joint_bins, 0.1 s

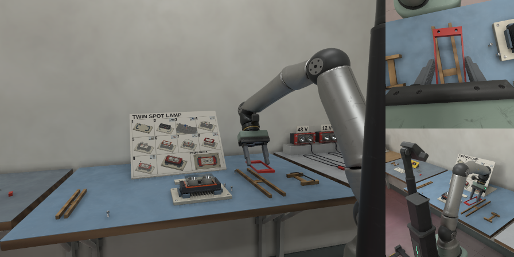R joints -6 20 8 97 8 95 18, 409 120 84, -54 4 -84, 8 100 0, 59. Torso joints 279. Base. Camera -338 483 318, 98 -16 -13, -16 -99 -3

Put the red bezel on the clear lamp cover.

127 125 127 128 136 128 140 116 128 128 128 128
